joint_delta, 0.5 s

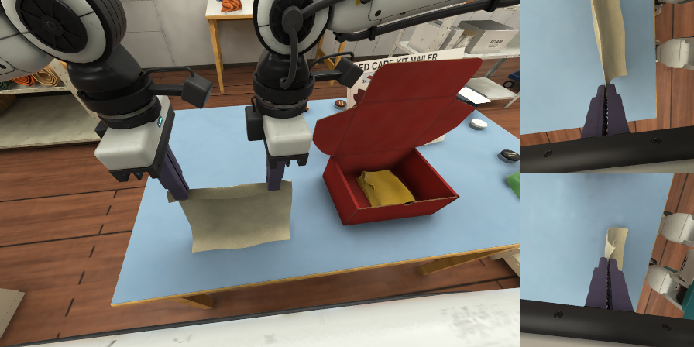R joints 125 22 -108 112 -61 76 -11, 357 -54 189, 0 0 -100, -100 -4 0, 3. L joints 98 37 -79 120 104 -100 -4, 353 122 190, 0 0 -100, -100 -4 0, 3. Torso joints 325. Base. Head -6 52. Camera 145 -7 487, 62 -6 -78, -10 -100 0

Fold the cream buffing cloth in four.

R459485480434469497454502 L473490481436451510438502 B500500500
